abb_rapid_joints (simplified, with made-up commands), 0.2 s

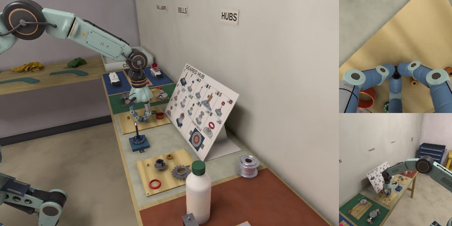R joints -20 49 65 -5 55 -107, 570 224 25, 0 0 -100, -64 77 0, 6, tips 0 -10 146, 10 6 146, -11 6 147. Torso joints 146. Base. Camera 721 -580 490, -4 87 -48, 100 2 -6
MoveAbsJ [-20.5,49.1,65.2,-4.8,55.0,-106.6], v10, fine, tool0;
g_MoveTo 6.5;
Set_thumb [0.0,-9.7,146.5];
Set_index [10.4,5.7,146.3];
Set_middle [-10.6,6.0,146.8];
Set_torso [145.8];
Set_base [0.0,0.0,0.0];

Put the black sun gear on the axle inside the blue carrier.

MoveAbsJ [-20.4,47.7,65.7,-4.7,55.9,-106.8], v80, fine, tool0;
g_MoveTo 0.0;
Set_thumb [0.0,-2.6,143.2];
Set_index [0.6,1.4,141.3];
Set_middle [0.8,-0.4,140.3];
